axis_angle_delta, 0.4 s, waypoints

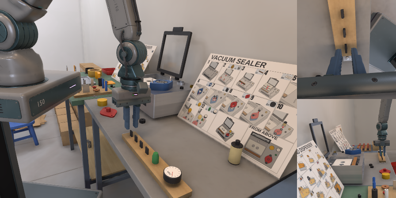R 446 -30 58, -1 -1 -100, -82 -58 1, 18. Camera 560 -583 337, -10 94 -32, 99 12 3

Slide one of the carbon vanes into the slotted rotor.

position: 0.0 0.2 -1.7; rotation: 0.43 -0.64 0.64 0.7
